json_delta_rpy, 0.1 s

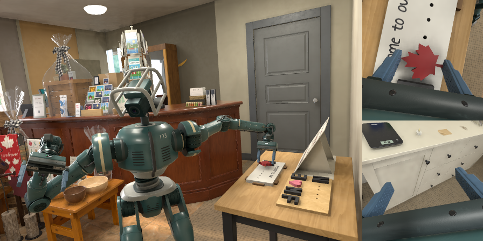R 366 -392 295, 90 -2 -44, 17 -90 40, 110. L 15 695 58, 30 -40 -86, -79 -61 1, 72. Base. Camera 1184 -185 570, -94 30 -16, 32 94 -9

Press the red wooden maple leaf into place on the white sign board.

{"left": {"position": {"x": 0.5, "y": -0.1, "z": -2.6}, "rotation": {"roll": 0.2, "pitch": 0.0, "yaw": 0.0}, "grip": 0.53}}
